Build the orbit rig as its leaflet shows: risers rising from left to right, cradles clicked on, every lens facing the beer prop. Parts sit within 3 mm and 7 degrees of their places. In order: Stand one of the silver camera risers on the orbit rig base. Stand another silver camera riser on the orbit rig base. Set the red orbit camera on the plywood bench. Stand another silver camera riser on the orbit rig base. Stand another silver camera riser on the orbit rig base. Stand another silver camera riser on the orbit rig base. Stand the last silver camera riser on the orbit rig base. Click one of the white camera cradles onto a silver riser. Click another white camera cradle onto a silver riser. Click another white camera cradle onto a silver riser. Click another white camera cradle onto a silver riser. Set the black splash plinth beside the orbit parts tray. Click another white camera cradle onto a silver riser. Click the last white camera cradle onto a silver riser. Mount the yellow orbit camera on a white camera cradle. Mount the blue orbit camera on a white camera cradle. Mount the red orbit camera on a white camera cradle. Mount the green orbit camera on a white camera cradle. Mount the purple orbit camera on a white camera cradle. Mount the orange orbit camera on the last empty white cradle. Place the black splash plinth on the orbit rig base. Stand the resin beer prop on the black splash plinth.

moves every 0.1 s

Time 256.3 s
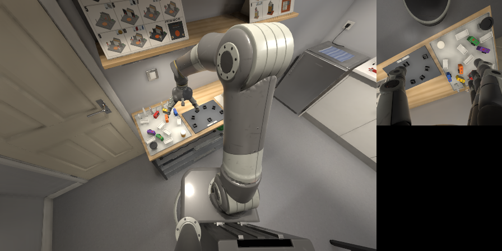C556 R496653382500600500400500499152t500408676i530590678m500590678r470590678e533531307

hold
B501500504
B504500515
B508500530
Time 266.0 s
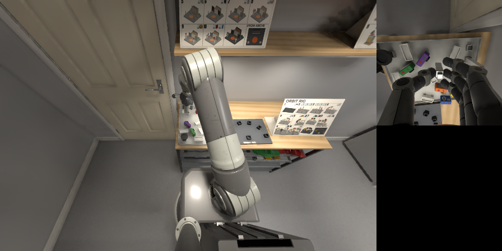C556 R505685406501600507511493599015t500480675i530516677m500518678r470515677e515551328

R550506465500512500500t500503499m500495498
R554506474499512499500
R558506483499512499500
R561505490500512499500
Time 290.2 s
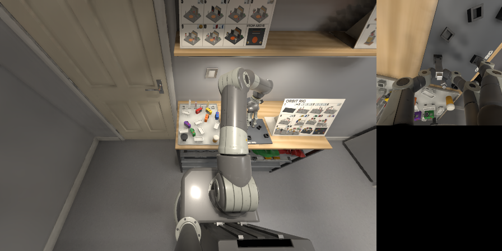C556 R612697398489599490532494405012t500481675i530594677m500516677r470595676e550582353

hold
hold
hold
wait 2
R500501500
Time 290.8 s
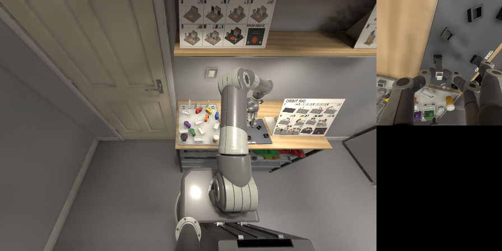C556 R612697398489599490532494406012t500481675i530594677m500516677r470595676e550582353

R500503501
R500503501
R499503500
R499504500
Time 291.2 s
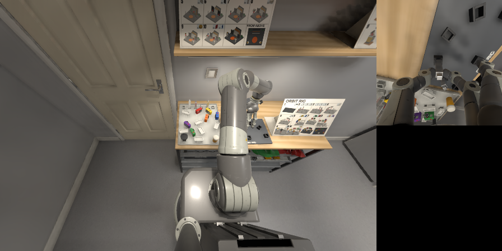C556 R611699399489599490532494405012t500481675i530594677m500516677r470595676e550583353

R500505500
hold
R500501499
Rm500477490
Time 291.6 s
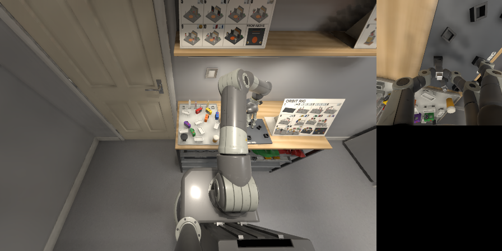C556 R612700398489599490532494406012t500481675i530594677m500516677r470595676e550584353

hold
hold
R501503500
R501506500
R500508500e499507502
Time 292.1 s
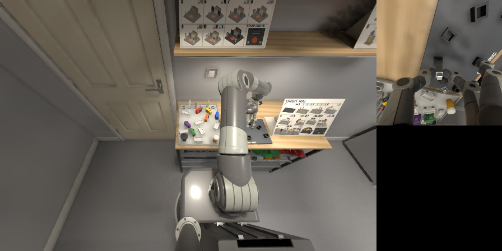C556 R612702399489599490532494406012t500481675i530594677m500516677r470595676e551585354

R500507500e498507502
R500504500
R500502500t500511496m500483493
Rt500504499m500494498
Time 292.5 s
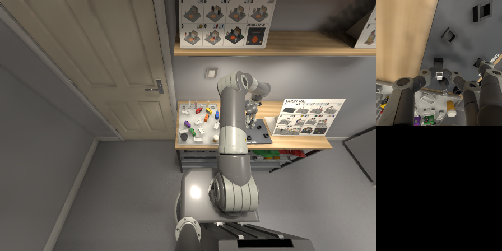C556 R612703399489599490532494406012t500481675i530594677m500516677r470595676e550587354

Rt500499500m500501500
Rt500498500m500502500
Rt500497500m500503500
Rt500496500m500504500
Rt500493500i500515492m500506500r500514493
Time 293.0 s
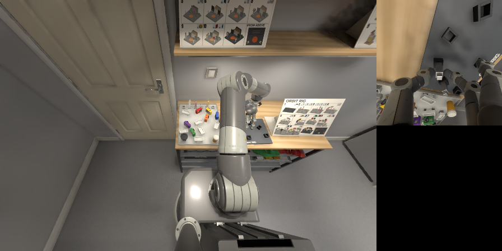C556 R612704399489599490532494406020t500477675i530595677m500521678r470595676e550587354

Rt500495500i500520488r500517491
R500500500i500521487r500517490
Rt500498500i500516489r500516489
Ri500512491r500514490
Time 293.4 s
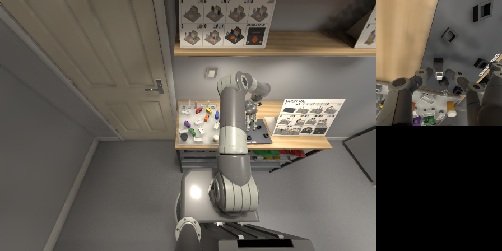C556 R612704399489599490532494406029t500473675i530619662m500525678r470616664e550587354

Ri500508494r500511492
Ri500504496
Ri500502498r500502498
Ri500502498
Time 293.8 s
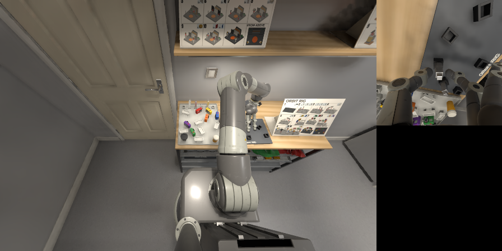C556 R612704399489599490532494406029t500472675i530621660m500525678r470622659e550587354

R500498500i500503497r500502498
R498487501500499500500i500505496r500504497
R494476502500495500500
R484472506500485500500r500502498
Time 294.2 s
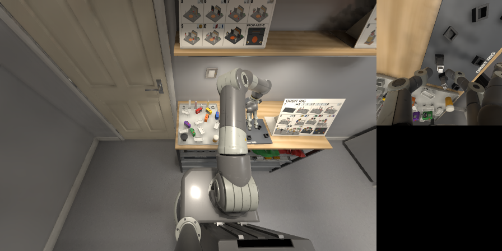C556 R610696399490599489538494408029t500472675i530625657m500525678r470624657e549583353

R474475510500475500500i500501499
R469485512501465499500
R468494512501459499500t500495500m500506500
R470498512500456499500t500487500m500514500
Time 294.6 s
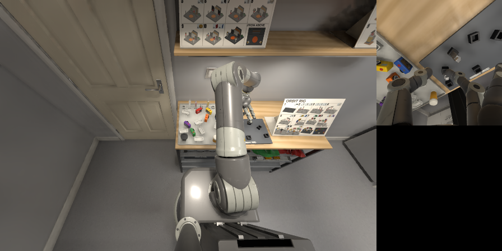C556 R596691405498599487582494443034t500470676i530625657m500527678r470625657e541575350

R473501511500456500500t500482500m500518500
R474501510501456500500
R475501509502456500500m500508500
R476501509501456500500
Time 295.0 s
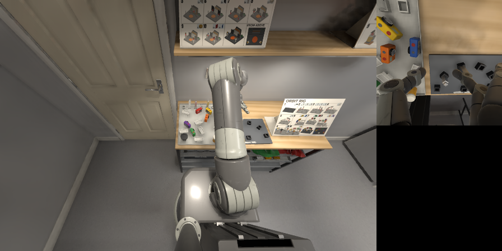C556 R585691409506599491599494509065t500455676i530625657m500543678r470624657e536569347

R477501508501456501500
R478501508501456501500
R480501507501457501500
R480501507501457501500
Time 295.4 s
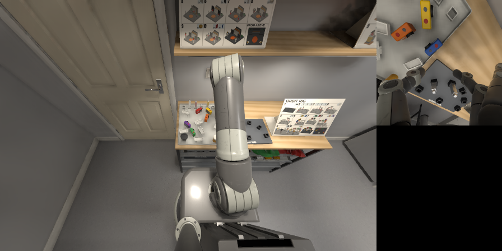C556 R576692413509600498571495570066t500454675i530625657m500543678r470624657e537564343

R480501507501456501500
R480500507500456502500
R481500507500457502500
R481501508500456502500
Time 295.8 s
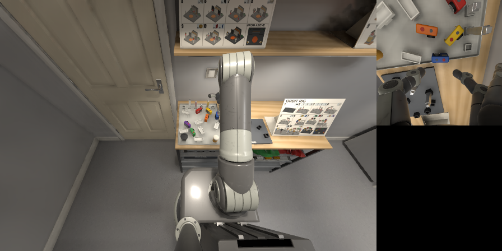C556 R566692416507600504510496599066t500454675i530625657m500543678r470624657e542560341

R481501508500456501500
R481501508500456501500
R480501508499456502500
R480501508499457502500e512504503
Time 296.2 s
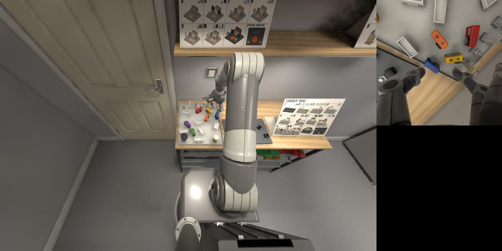C556 R558693420501600506444496583066t500454675i530625657m500543678r470624657e548560341

R479502509499457501500
R477501509499456501500
R477501509499456501500
R477501510499456501500
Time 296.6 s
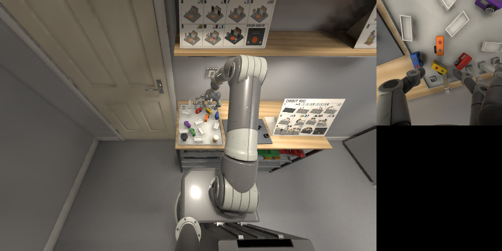C556 R547694424497600503404496528066t500454675i530625657m500543678r470624657e552564343

R474502511499456500500
R471504512499456500500
R469506513499458500500
R470512513499464500500
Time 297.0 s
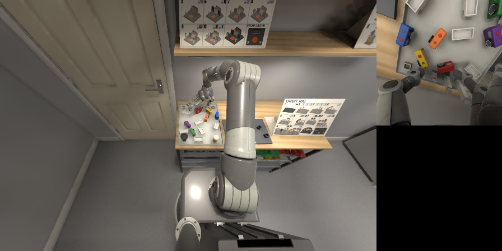C556 R534696429496600499407496463066t500454675i530625657m500544678r470624657e552571348

R473517511500472500500
R482519507500484500500
R492516503500494500500
R498509501
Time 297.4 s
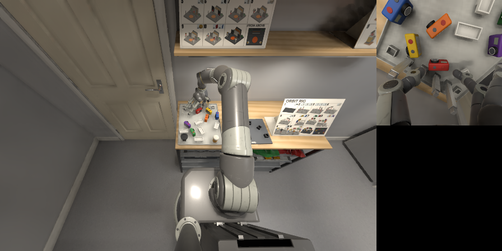C556 R528703432497600497418496443066t500454675i530625657m500544678r470624657e549581352

R500503500501500500500
R499500500
hold
hold
hold
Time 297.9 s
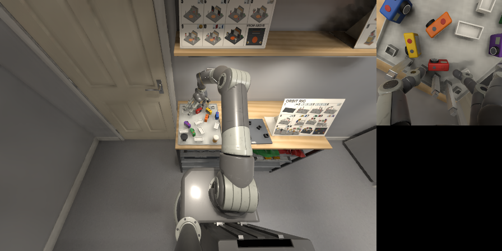C556 R527704432497600498418497443066t500454675i530625657m500543678r470624657e549581352

R501506499
R500513499500499500500
R500516499
R501516500
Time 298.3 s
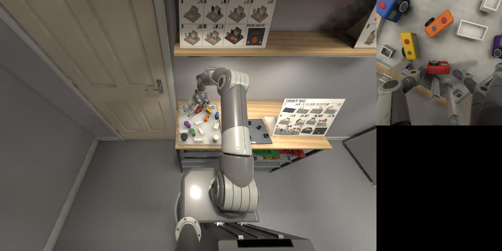C556 R527708431497600498418496443066t500454675i530625657m500544678r470624657e549584353

R501513500
R500509500
R500505500
R500503500
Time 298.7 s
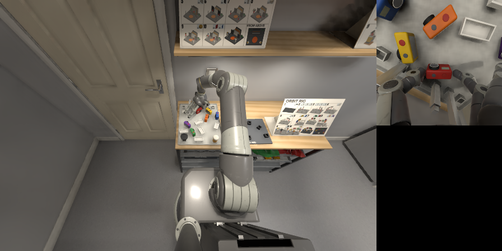C556 R528713432497600498418497443066t500454675i530625657m500544678r470624657e549587354

hold
hold
Rt500504500m500496500
Rt500505500m500495500
